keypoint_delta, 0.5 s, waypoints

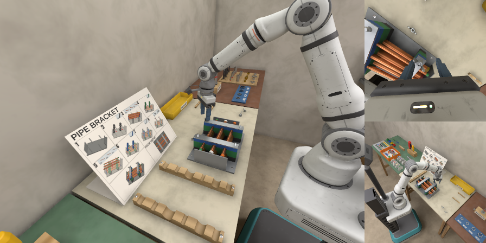R 103 443 741, 0 100 1, -30 -1 95, 56. Base. Camera 558, -2 54 84, 100 4 0

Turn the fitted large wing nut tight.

R482501527504499504493499491 B500500500
